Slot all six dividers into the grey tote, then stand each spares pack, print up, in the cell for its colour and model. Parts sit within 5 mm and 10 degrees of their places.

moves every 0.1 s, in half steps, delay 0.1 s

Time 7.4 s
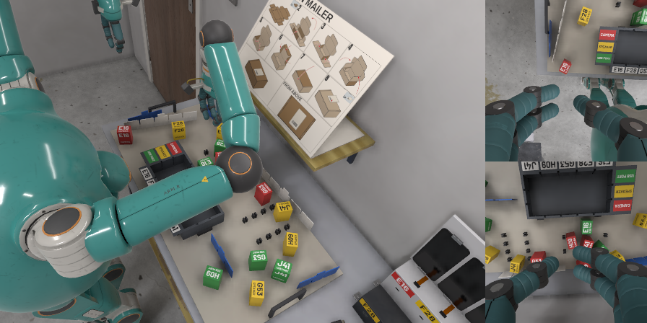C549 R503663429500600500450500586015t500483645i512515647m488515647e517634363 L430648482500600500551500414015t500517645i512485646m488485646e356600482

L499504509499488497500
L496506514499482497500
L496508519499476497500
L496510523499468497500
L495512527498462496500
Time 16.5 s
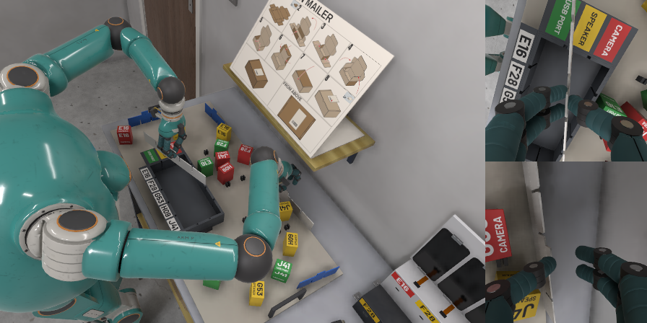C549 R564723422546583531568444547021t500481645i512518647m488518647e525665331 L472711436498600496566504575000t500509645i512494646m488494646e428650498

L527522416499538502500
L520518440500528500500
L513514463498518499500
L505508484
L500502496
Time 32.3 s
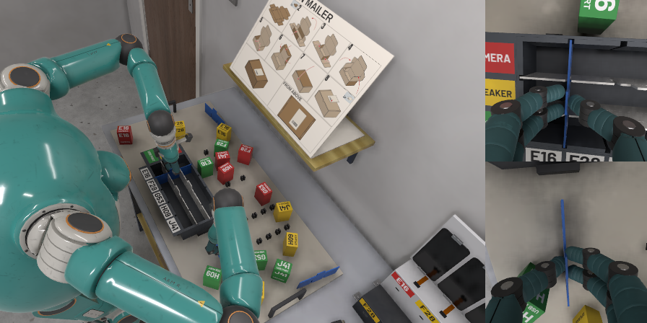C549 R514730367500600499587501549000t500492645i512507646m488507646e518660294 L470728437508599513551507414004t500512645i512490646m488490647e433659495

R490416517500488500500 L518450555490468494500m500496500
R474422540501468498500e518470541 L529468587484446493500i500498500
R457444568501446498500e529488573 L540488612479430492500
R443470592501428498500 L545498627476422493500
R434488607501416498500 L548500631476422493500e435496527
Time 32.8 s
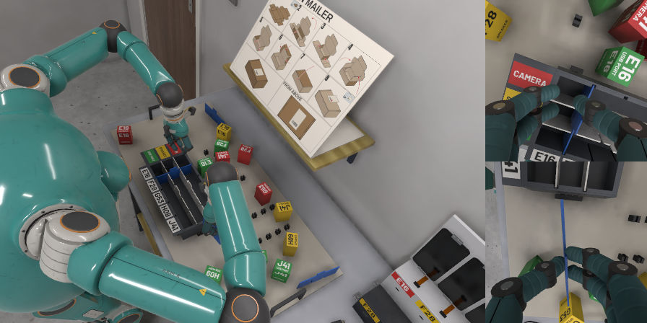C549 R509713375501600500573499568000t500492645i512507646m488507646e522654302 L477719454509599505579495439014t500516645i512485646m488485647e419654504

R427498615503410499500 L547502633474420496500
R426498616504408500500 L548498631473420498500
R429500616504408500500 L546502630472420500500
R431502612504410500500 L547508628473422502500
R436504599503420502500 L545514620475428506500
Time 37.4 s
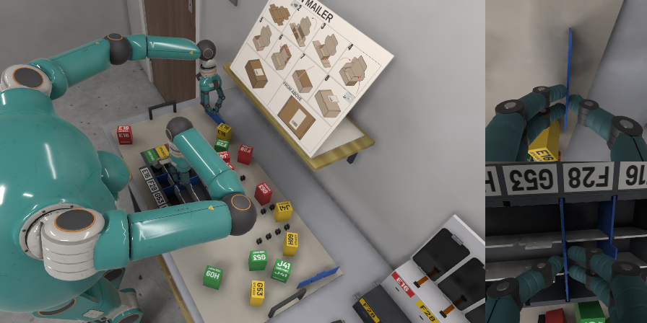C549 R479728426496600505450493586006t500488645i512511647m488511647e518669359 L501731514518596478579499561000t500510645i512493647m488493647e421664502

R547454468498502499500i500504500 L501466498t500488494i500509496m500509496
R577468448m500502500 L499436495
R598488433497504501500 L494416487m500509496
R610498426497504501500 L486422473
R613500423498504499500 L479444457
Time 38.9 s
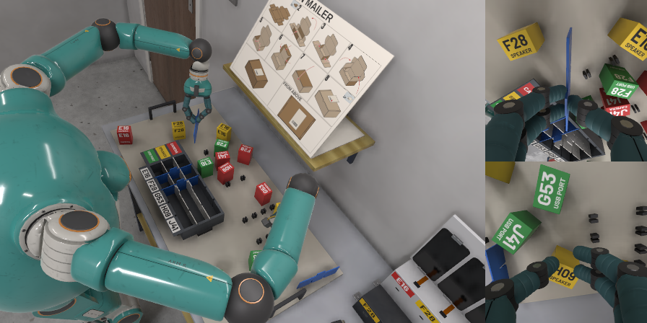C549 R559721371499600501458499591015t500484645i512516647m488515647e523656307 L486711477494596474598501482000t500508644i512493646m488494646e414655506

R607514429498504499500 L485500435501598503500e551496477
R595520438498504499500 L488498435501598503500e551494472
R569518455 L490500436501596503500e551498470
R544510473 L489498437500596500500e549496469
R519508488499500497500 L490500438502598501500e547480468
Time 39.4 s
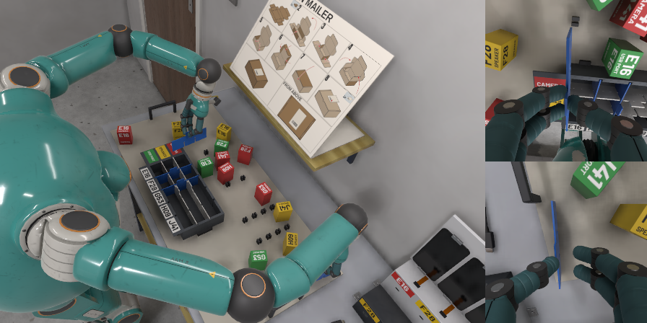C549 R583724355499600500461500592015t500484645i512516647m488515647e524658310 L482711460475596490546503411000t500508644i512493646m488494646e428655499

R505502499 L492500439502598501500e548472466
L496498440502596501500e546462462
L495502441499596502500e541468462
L498498445500596500500
L498502445500596500500
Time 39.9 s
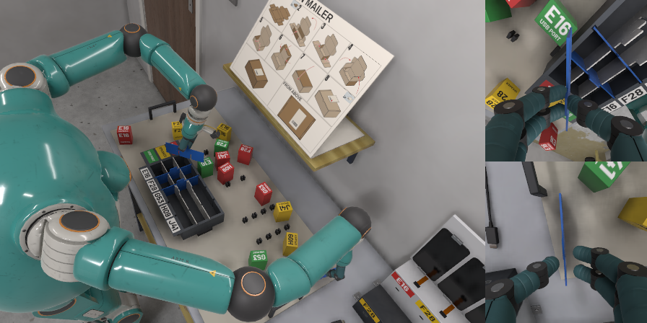C549 R584725354500600500461500592015t500484645i512516647m488515647e524659311 L480711444477596515458504409000t500508644i512493646m488494646e440647489

L500500446500596500500
L501500447501596498500
L503500448501598498500
L504500451500598500500
L506500455500596500500
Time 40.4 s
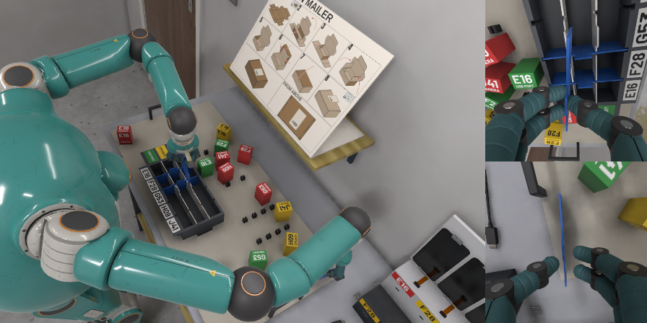C549 R584725354500600500461500592015t500484645i512516647m488515647e524659311 L480711430499596528403506477000t500508644i512493646m488494646e447646481

L509502454500596500500
L512504456500598500500
L513510459500596500500
L513518463500590500500
L512522468500582500500
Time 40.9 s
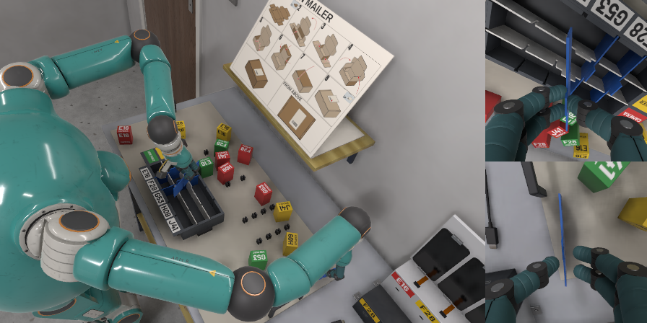C549 R584725354500600500461500592015t500484645i512516647m488515647e524659311 L484713418522596518421507561000t500508644i512493646m488494646e449645478

L512518477500560500500
L508512486500538500500
L503508495499518502500
hold
L500500500
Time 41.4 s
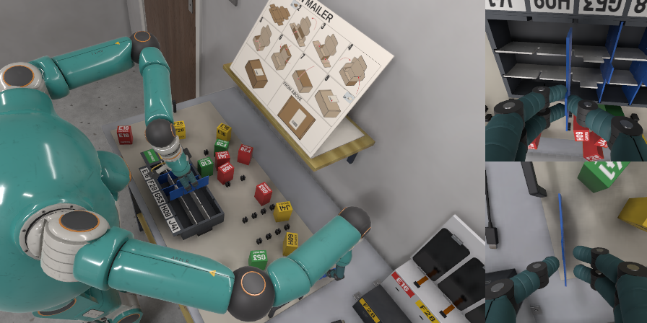C549 R584725354500600500461500592015t500484645i512516647m488515647e524659311 L486716413528596508452507587000t500508644i512493646m488494646e449647479

hold
L498500499499500497500
L493502500500504493500
L487504502501506491500
L488506500
L496508500
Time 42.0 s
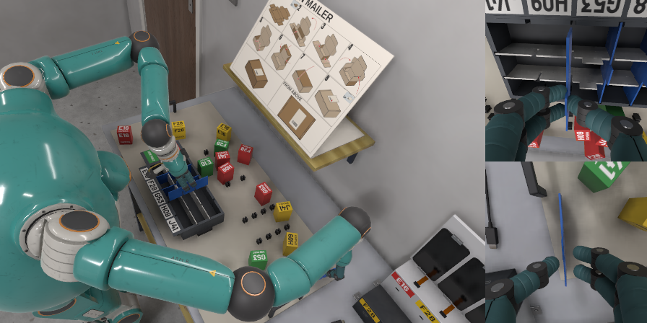C549 R584725354500600500461500592015t500484645i512516647m488515647e524659311 L484717413532595507454509588000t500508644i512493646m488494646e448647481

L500510500
L500510500
L498508499
L497508498
L497508498
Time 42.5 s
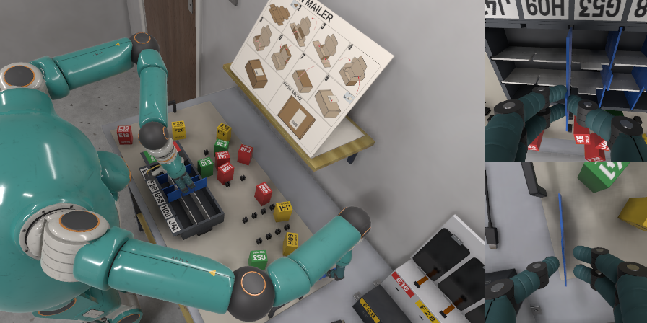C549 R584725354500600500461500592015t500484645i512516647m488515647e524659311 L484719413532594507454509588000t500508644i512493646m488494646e448649481

L500508500
L503510502498500503500
L505512503494500506500
L505506503494500506500
hold
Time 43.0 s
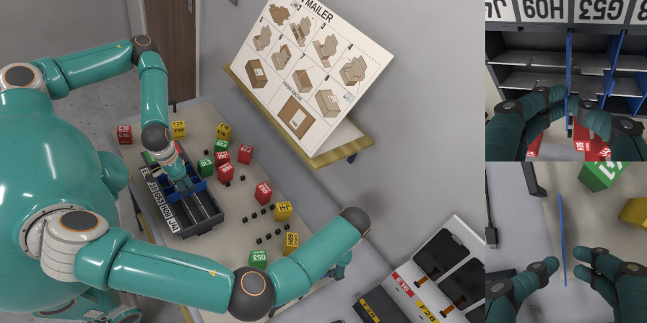C549 R584725354500600500461500592015t500484645i512516647m488515647e524659311 L484722413530595505454510588000t500508644i512493646m488494646e448651481

L500500500
hold
hold
hold
R498500496 L500510500
R496500495 L498520499502500501500
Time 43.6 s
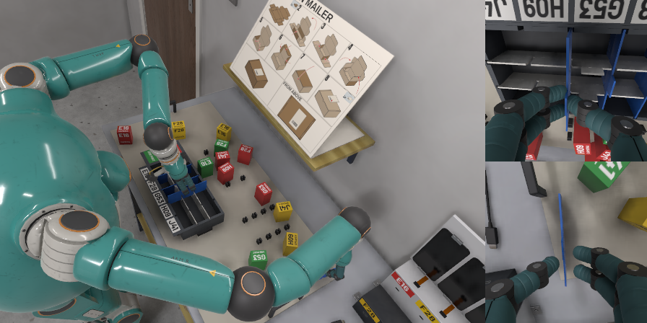C549 R584725354500600500461500592015t500484645i512516647m488515647e524659311 L484722413529596504454510588000t500508644i512493646m488494646e447651482

R494508494497500501500 L498526499
R494516494 L500526500
R496526495 L500522500
R498526499t500504500i500495500m500496500 L500516500
R500522500t500505500m500495500 L500512500
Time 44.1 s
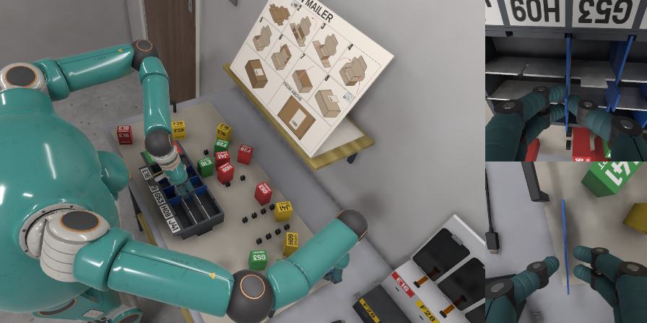C549 R583728352500600498461501592015t500484645i512516647m488515647e523660310 L484728413528596505454509588000t500508644i512493646m488494646e448655481

R502514501t500505500i500494500m500495500 L500508500t500492497i500507498m500507497
R500508500t500505500i500494500m500495500 Lt500497499i500502499m500503499
Rt500505500i500494500m500495500 L500498500t500501500i500499500m500499500
Rt500505500i500494500m500495500 Lt500502500i500498500m500498500
Rt500501499i500498499m500499499 L502494501t500503500i500497500m500497500
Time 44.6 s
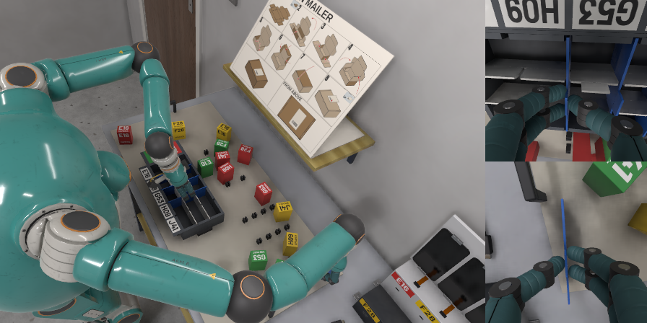C549 R583732353500600498461501592002t500490645i512509647m488510647e523662310 L484729413528596505454509588000t500509645i512493646m488493647e448656481

Rt500505497i500495497m500496498 L501482503t500504500i500496500m500496500
R500498500t500510494i500492495m500493496 L506468506500498500500t500506500i500494500m500493500
R500484500t500513494i500491496m500491496 L521454519503490499500t500504500
R500466500 L537450539506482501500t500503500i500496500m500495500
R493436503t500511495e501464491 L560466564511470502500t500510500i500489500m500489500
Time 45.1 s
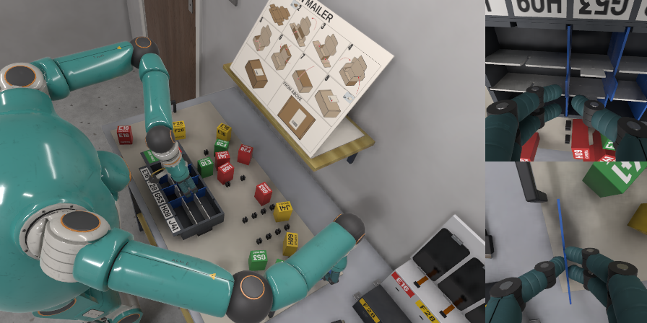C549 R583730352500600498461501592000t500492645i512506646m488508646e523661310 L486723415528596506451509587012t500515645i512487646m488487647e447651481

R482418510502498501500i500491496e499454486 L580486585514460499500t500518500i500482500m500482500
R456422523 L590496595515456498500t500520500i500480500m500480500
R427446536501496503500 L592500596517456494500
R402468551 L593504597518456492500
R384488561502496501500 L593508597520456491500
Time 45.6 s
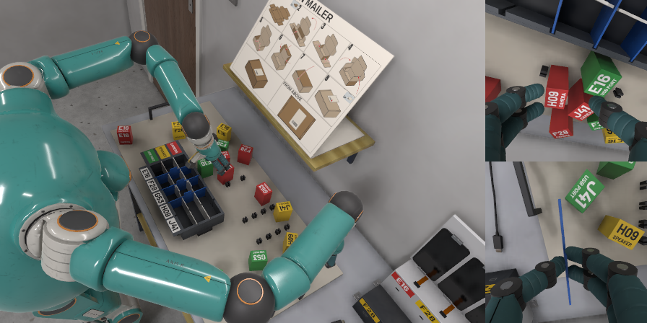C549 R574713357500600499460500592000t500493645i512507646m488508646e522652305 L507719437523593527424500565052t500535645i512467647m488466647e449647479

R376500563503494502500 L587514592519460488500
R375502565502494504500e502496501 L577516581517464487500
R375502565502494504500 L556516562513474489500
R375502565502494504500 L536512538510484492500
R377498566502494504500 L518504517
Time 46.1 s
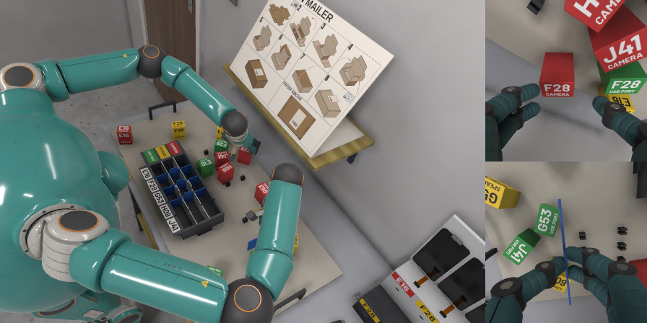C549 R542712374499600501455499590000t500493645i512507646m488508646e522651303 L528722460517586548406499535057t500538645i512464646m488463647e456652470

R375500565502494504500
R377506566503496502500 L500502500
R378510564503496502500e513516575
R385518560502496504500e509520582
R397522555502496504500e505524582
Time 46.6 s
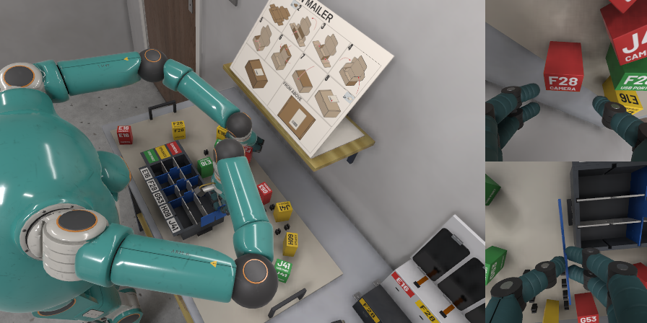C549 R509713392498600503451496587000t500493645i512507646m488508646e525655318 L530723463518585550406500533057t500538645i512464646m488463647e456653468

R425520539501496503500
R453512523
R479506511
R493504503502500501500
hold
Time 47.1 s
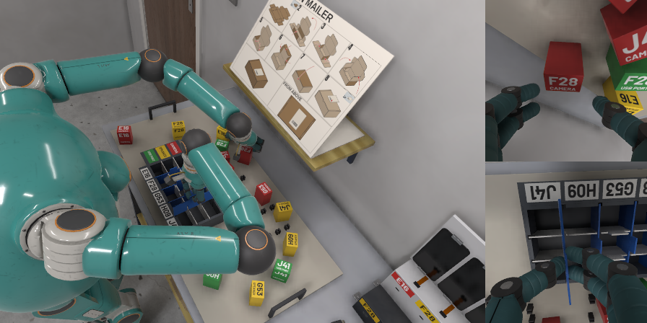C549 R491717401496600503449495586000t500493645i512507646m488508646e526659333 L530723463518585550406500533057t500538645i512464646m488463647e456653468

hold
R503500502501502503500
R506502506500504504500
R508502507500506504500
R506502506500506504500
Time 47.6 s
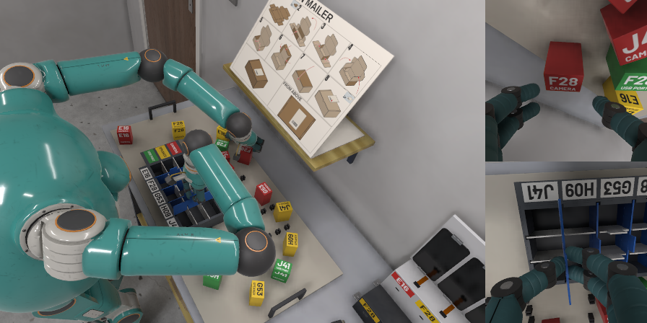C549 R492717402494600504451494587000t500493645i512507646m488508646e526660332 L530723463518585550406501533057t500538645i512464646m488463647e456653468

R505504503
R502508501
R500510500
R500510500
R502510501
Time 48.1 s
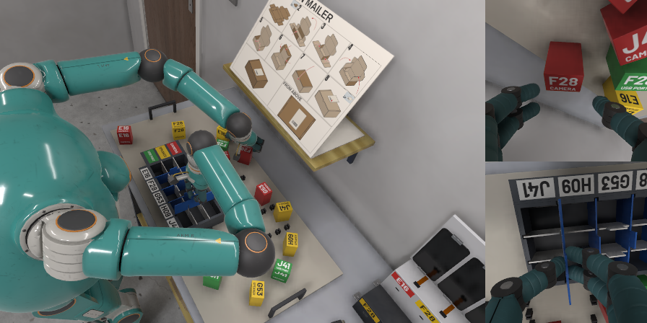C549 R493718403493600504453493588000t500493645i512507646m488508646e526661332 L530723463518585550406501533057t500538645i512464646m488463647e456653468

R503508502
R503508502
R500508500
R497510498503500495500
R495510497505500491500
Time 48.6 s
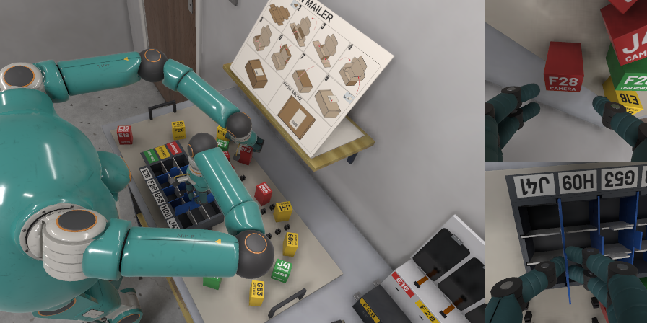C549 R493721403493600504453493588000t500493645i512507646m488508646e526662332 L530723463518585550406501533057t500538645i512464646m488463647e456653468

R497508498
hold
R500500500
hold
R500502500 L502502501
R500512500 L504510500
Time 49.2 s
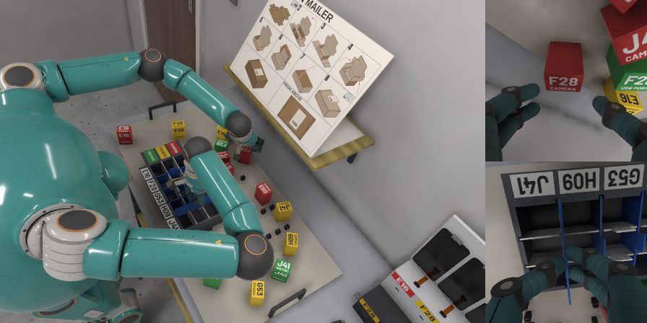C549 R492722403496600506453493588000t500493645i512507646m488508646e525663331 L530723463518585550406500533057t500538645i512464646m488463647e456653468

R500522500502500501500 L505522499501500498500
R501526498 L504528498
R501526498 L503528499t500496500i500504500m500504500
R500522500 L500522500t500495500i500505500m500505500
R497520501 L500516500m500505500
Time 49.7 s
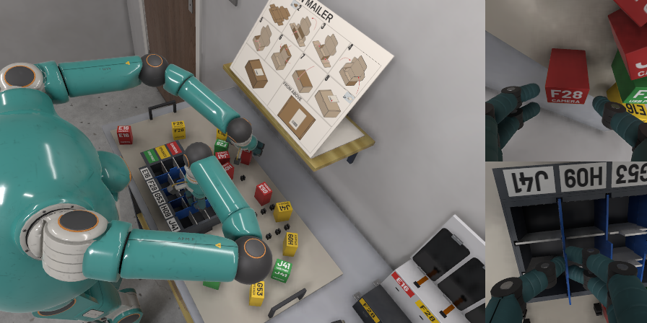C549 R493728402496600507453492588000t500493645i512507646m488508646e525666330 L531728462519584550406501533056t500537645i512464646m488464647e457656466

R500512500 Lt500495500i500505500m500505500
R500508500t500508496i500493497m500493497 Lt500496500i500505500m500505500
R500502500t500503499i500498499m500498499 Lt500496500i500505500m500505500
Rt500499500i500501500m500501500 Lt500496500i500505500m500505500
R500496500t500498500i500502500m500502500 L500500500t500498500i500501500m500502500
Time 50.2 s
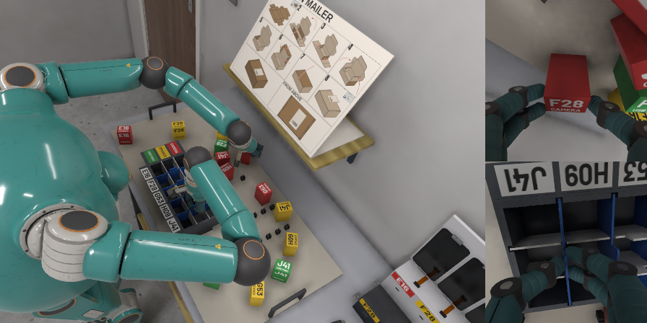C549 R492731402496600507453492588000t500492645i512507646m488508646e525668331 L531730462518584550406501533043t500531645i512471647m488470647e457657466

R500494500t500497500i500503500m500503500 L500498500t500493499i500505499m500505499
R501482498t500496500i500504500m500504500 L500486500t500487497i500508498m500509498
R504468493500502500500t500494500i500506500m500505500 L498466499t500486496i500509497m500510497
R518456478498506499500 L493436496500494500500t500486496i500511497m500511497
R533456457497510501500t500496500i500504500m500503500 L481416489500486500500m500512497
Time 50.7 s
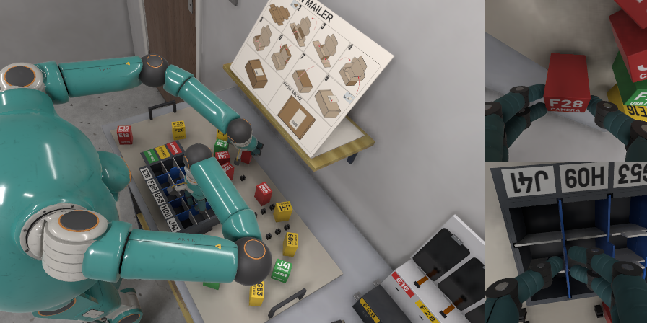C549 R493727402496600507453492588008t500487645i512512647m488512646e525666330 L531726462519584550406501533040t500529645i512472646m488472647e457655467

R553470431497518501500t500489500i500511500m500511500 L458420473500468500500
R568490410496524500500t500482500i500518500m500518500 L433444456499446502500
R575500398496526500500t500480500i500520500m500520500 L416470445499426502500e512484472
R578500397496526500500 L408488440499412502500e514470462
R579500398494526499500 L408498443501406503500e514452457
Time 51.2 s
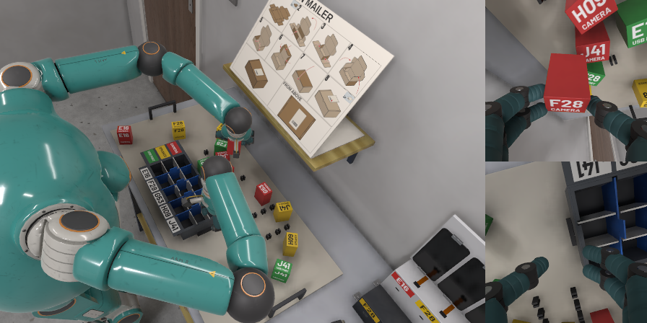C549 R507721383497600505469494595043t500469645i512529647m488529647e523658307 L517710454499585553400501496039t500529645i512472646m488472647e458645465

R579502398494526499500 L416502450501404503500e510450464
R578504397496526500500 L425502458499402502500e502474485
R577506399497526498500 L435498464500402500500
R573514404497524498500 L445500472499404502500
R566522413497522498500 L452506479499404502500
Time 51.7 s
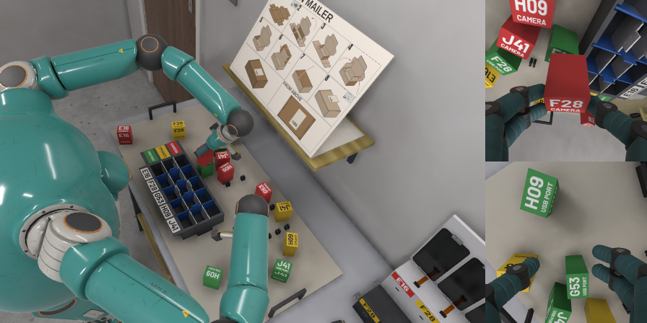C549 R528721355499600501493499600057t500462645i512536647m488536646e512648283 L495709441458585532439500421039t500529645i512472646m488472647e459637460

R549518438497516498500 L464502486499404502500
R530512462497510498500 L473502491499406502500e469500560
R513506482 L482506499499412502500
L489508503500420500500
L496506502500442500500
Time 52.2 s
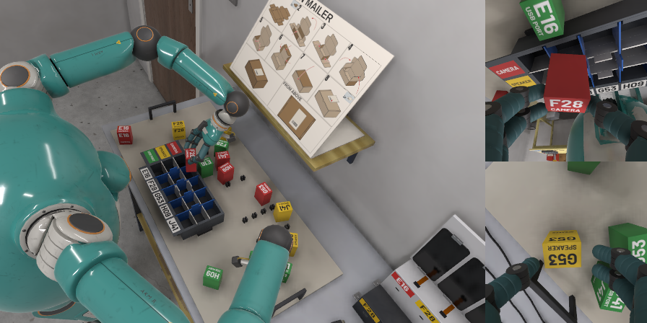C549 R539725340500600499506501600057t500462645i512536647m488536646e507645277 L485710436447584488521499402039t500529645i512472646m488472647e452639474

L499504502499464502500
L500502500500482500500
L501500503500494500500
hold
L500502500
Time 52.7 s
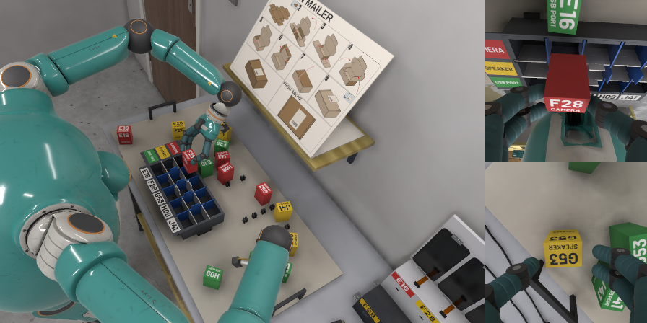C549 R539725340500600499506501600057t500462645i512536647m488536646e507645277 L485711437453584471550499414039t500529645i512472646m488472647e446639481

hold
hold
R498504496500502500500 L497502501
R494508494 L493504500
R496514495 L492506502500498500500
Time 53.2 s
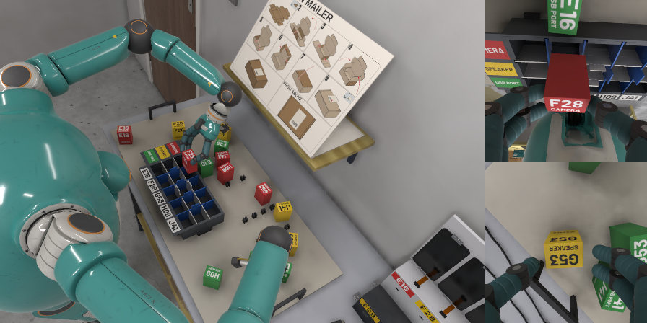C549 R539726339500600499506501600057t500462645i512536647m488536646e507645277 L484712437453584472550499413039t500529645i512472646m488472647e446639481

R498516499t500504500i500496500m500496500 L495508501
R499514502t500505500i500495500m500495500 L499526502
R500508500i500495500 L499546502
Rt500505500i500495500m500495500 L500558500
Rt500504500i500495500m500495500 L500558500
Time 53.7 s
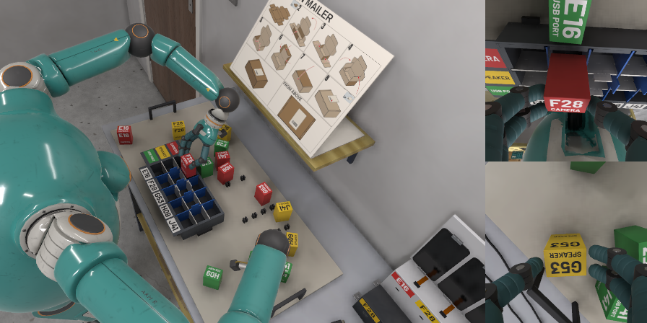C549 R538729339500600499506501600048t500467645i512532647m488532646e507646276 L483719437453584471551499414039t500529645i512472646m488472647e446642482

R500500500t500505500i500495500m500495500 L500548500
Rt500501500i500495500m500495500 L500534500t500490497i500508498m500508498
Rt500502500i500498500m500499500 L500516500t500497499i500503499m500503499
R500498500t500508499i500495499m500495499 Lt500501500i500499500m500499500
R500486500t500513497i500492498m500492498 L500500500t500502500i500497500m500498500
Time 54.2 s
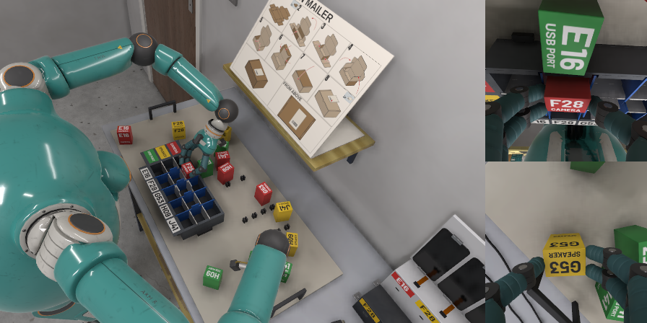C549 R538728339500600499506501600042t500469646i512528647m488528647e507646276 L483728437453584471551499414041t500530645i512472646m488472647e448649481

R499466502t500514496i500491497m500491497 L500496500t500503500i500496500m500497500
R496436507500498500500t500514496i500488497m500489497 L499484502502498501500t500503500i500495500m500495500
R489416514500496500500e492464498 L498468503503494499500t500499500i500499500m500499500
R472422535500492500500 L490458508509480496500t500499500
R454442561499486502500 L484458519520462493500
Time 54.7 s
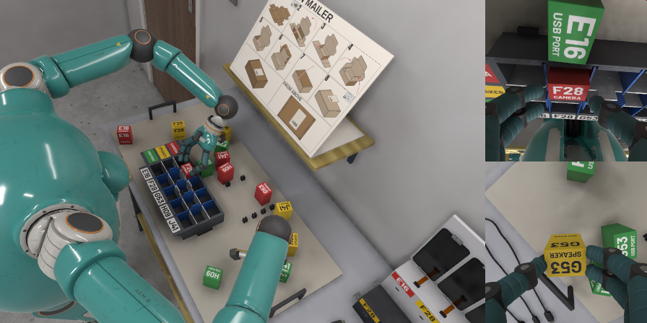C549 R537714341501600499505501600039t500471645i512527647m488528646e505641276 L483723437455584471554500416047t500533645i512468646m488468647e447647482

R437468586499482502500 L484474535527438490500i500501501
R428490601499480502500 L488490547530418488500
R424500608500478500500 L499498560527406486500
R422500607500476500500e554530600 L512498570521402485500
R422500607500476500500e550526611 L525500580513400487500
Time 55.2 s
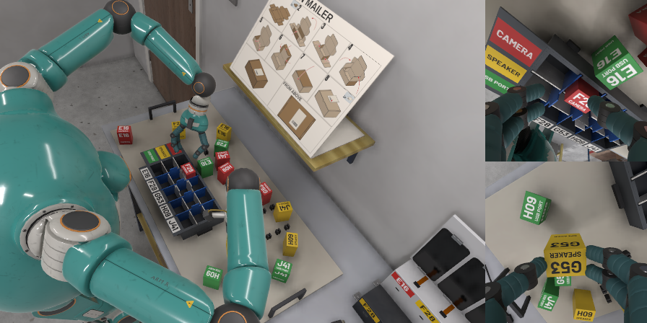C549 R519708366500600499486501599039t500471645i512527647m488528646e516646290 L482719449484595471595507470046t500532645i512469647m488469647e432632494

R421500609502476501500e541526622 L539500586505398487500
R422500607501478503500 L557506597498398485500
R424498608502478501500 L570506605490400482500
R422502607500478500500 L578518607483408485500e487524513
R423504606500478500500 L580520601480420486500e505534508
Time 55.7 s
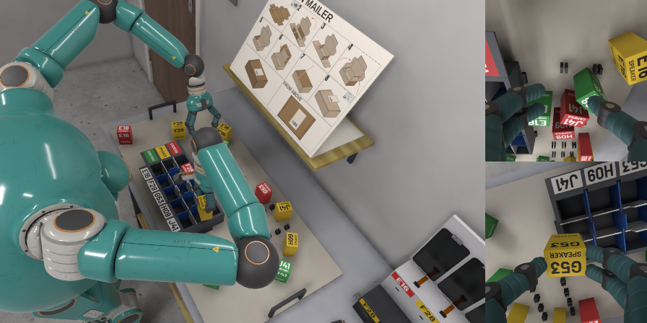C549 R498708395500600499466501594039t500471645i512527647m488528646e526653323 L497720474524593473581496559046t500532645i512469647m488469647e418629501

R429506600502478501500 L563518577484442488500
R435506589502480501500 L543510549489464491500
R450506564500486500500 L522506522494482494500
R469504540500492500500
R487502518502496501500
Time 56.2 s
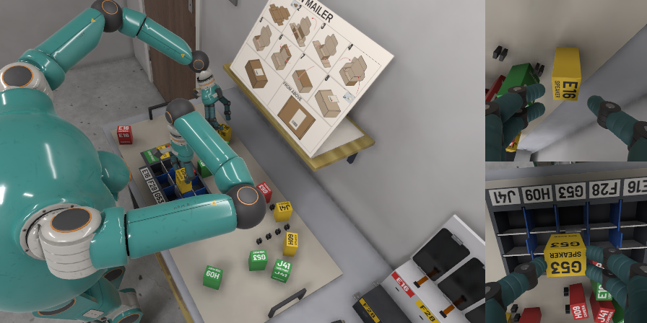C549 R482710418500600498451502587039t500471645i512527647m488528646e522656355 L509723489541588475552500586046t500532645i512469647m488469647e420637502

hold
hold
hold
R502502504 L504506498
R506506506 L509514493
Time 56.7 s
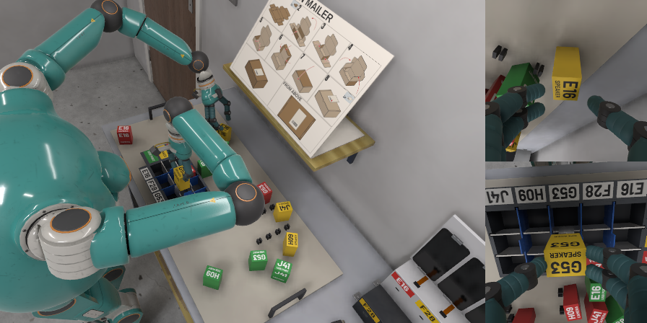C549 R481710419500600499450501586039t500471645i512527647m488528646e521656358 L510723489541588475552500585046t500532645i512469647m488469647e419637502

R506506506499500502500 L506522494
R505508503 L502524497t500496500i500505500m500504500
R503524502 L500522500t500495500m500505500
R502544501 L500516500i500506500m500505500
R500556500 Lt500495500i500506500m500505500
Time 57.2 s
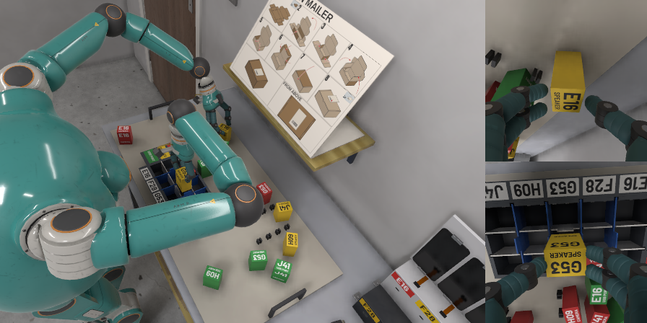C549 R482714420499600498450501586039t500471645i512527647m488528646e521658358 L511729488541588475552500585038t500528645i512473647m488473647e422640502

R500556500 L500502500t500495500i500506500m500505500
R500548500 L500500500499500502500t500495500i500506500m500505500
R500532500t500510497i500492498m500492498 Lt500501500i500501500m500505500
R500516500t500503499i500497499m500497499 Lt500499500i500502499m500501500
Rt500499500i500501500m500501500 L500498500t500493498i500505498m500503499
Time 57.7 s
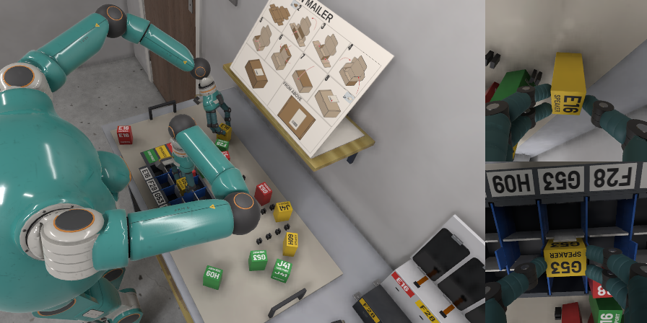C549 R482726420499600498450501586040t500471645i512527646m488528646e520665357 L511729488540588475552500585031t500526646i512478647m488478647e422641501

R500500500t500498500i500502500m500502500 L500486500t500487496i500509497m500506498
R500496500t500498500i500504500m500504500 L498466499t500485495i500511497m500509497
R503484499t500497500i500505500m500505500 L491436492500502500500
R511470497501500498500t500501500i500501500m500501500e505474496 L476416481500504500500m500510497
R534468494501502494500t500501500 L444420453500508500500
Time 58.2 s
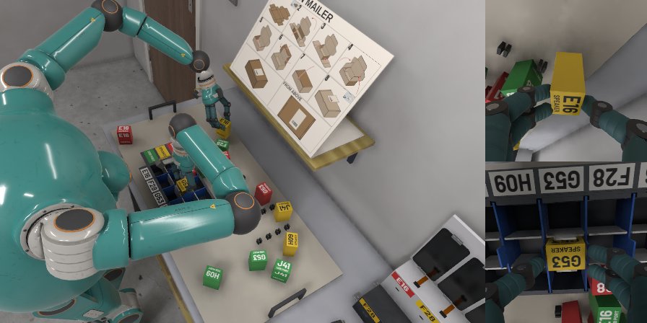C549 R483724420499600499449501586048t500467645i512532646m488532646e520665357 L509720487540588475553500585027t500523645i512479647m488478646e420636502

R561476487502506492500 L410444425500516500500
R590486482504512486500 L388472403500522500500e424444506
R613494479506514482500 L381490392500526500500e433456502
R624500479507514481500 L390498395499526502500e449468500
R628502476507514481500 L406504407499526502500e469480498
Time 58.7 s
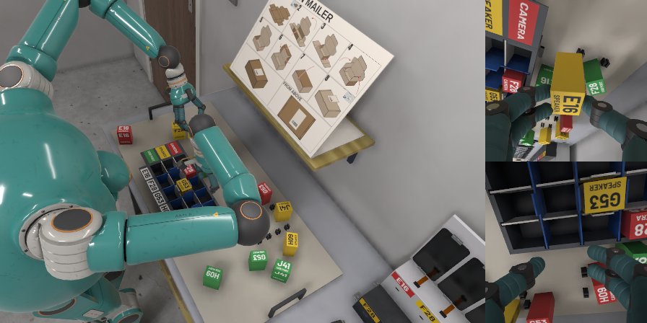C549 R501719417509600501456503590046t500468645i512531646m488531646e524658347 L486709467537588470565499576027t500523645i512479647m488478646e402620503

R628498476507514481500 L430502421500528500500
R627500478507514481500 L448504432499528502500
R625504477508514479500 L468506444499526502500
R625508477510514480500 L485508459499524502500
R620514478510512480500 L496508475500518500500
